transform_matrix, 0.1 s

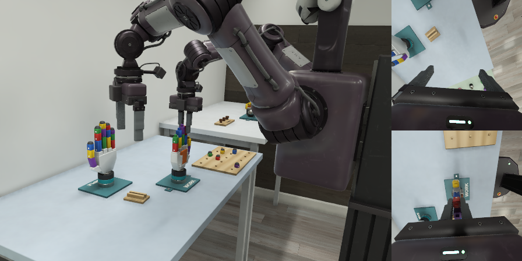R 513 -38 198, 1 0 -100, -99 -15 -1, 17. L 442 311 271, 0 -1 -100, -91 41 0, 110. Base. Camera -105 860 466, 52 -82 -24, -84 -54 5
right matrix: 0.146 -0.989 0.007 0.513 -0.989 -0.146 0.000 -0.038 0.001 -0.007 -1.000 0.198; gripper: 0.017
left matrix: -0.411 -0.912 0.002 0.442 -0.912 0.411 -0.005 0.311 0.004 -0.004 -1.000 0.271; gripper: 0.110
base: 0.000 0.000 0.000

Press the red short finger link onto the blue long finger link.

right matrix: 0.149 -0.989 0.004 0.512 -0.989 -0.149 -0.001 -0.038 0.001 -0.004 -1.000 0.183; gripper: 0.000
left matrix: -0.411 -0.912 0.001 0.443 -0.912 0.411 -0.005 0.311 0.004 -0.003 -1.000 0.270
